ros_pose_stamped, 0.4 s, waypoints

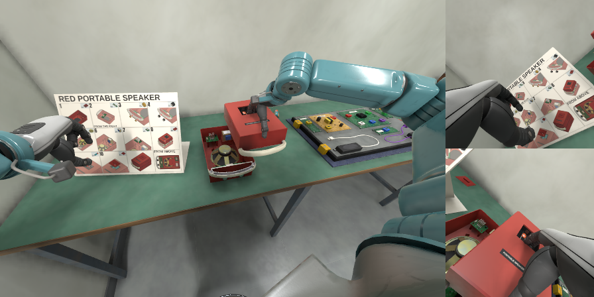R 526 -362 179, 0 0 -100, 96 -28 0, 96, tips 16 -22 118, 22 110 121, 4 110 123. L 560 116 240, 41 -9 -91, -89 19 -42, 23, tips 15 -20 124, 15 -73 125, 6 -43 74. Base. Head -29 43. Camera 187 -40 483, 64 -35 -68, -48 -88 0
right_pose: {position: {x: 0.5263, y: -0.3618, z: 0.1792}, orientation: {x: 0.802, y: 0.598, z: 0.000, w: 0.003}}
right_gripper: {position: 0.0960}
right_thumb: {thumb_x: 0.0155, thumb_y: -0.0218, thumb_z: 0.1178}
right_index: {index_x: 0.0215, index_y: 0.1104, index_z: 0.1213}
right_middle: {middle_x: 0.0042, middle_y: 0.1099, middle_z: 0.1229}
left_pose: {position: {x: 0.5604, y: 0.1164, z: 0.2404}, orientation: {x: -0.613, y: 0.760, z: -0.168, w: 0.133}}
left_gripper: {position: 0.0234}
left_thumb: {thumb_x: 0.0154, thumb_y: -0.0200, thumb_z: 0.1241}
left_index: {index_x: 0.0153, index_y: -0.0734, index_z: 0.1253}
left_middle: {middle_x: 0.0065, middle_y: -0.0434, middle_z: 0.0743}
base: {forward: 0.0000, left: 0.0000, turn_left: 0.000}
head: {pan: -0.499, tilt: 0.751}

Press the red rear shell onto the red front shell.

right_pose: {position: {x: 0.5318, y: -0.2688, z: 0.1749}, orientation: {x: 0.802, y: 0.598, z: 0.005, w: 0.005}}
right_thumb: {thumb_x: 0.0143, thumb_y: -0.0052, thumb_z: 0.1228}
right_index: {index_x: 0.0207, index_y: 0.0875, index_z: 0.1264}
right_middle: {middle_x: 0.0046, middle_y: 0.1015, middle_z: 0.1239}
left_pose: {position: {x: 0.5593, y: 0.1165, z: 0.2411}, orientation: {x: -0.613, y: 0.760, z: -0.169, w: 0.134}}
left_gripper: {position: 0.0231}
left_thumb: {thumb_x: 0.0152, thumb_y: -0.0202, thumb_z: 0.1241}
left_index: {index_x: 0.0145, index_y: -0.0734, index_z: 0.1252}
left_middle: {middle_x: 0.0065, middle_y: -0.0435, middle_z: 0.0744}
base: {forward: 0.0000, left: -0.0002, turn_left: 0.000}
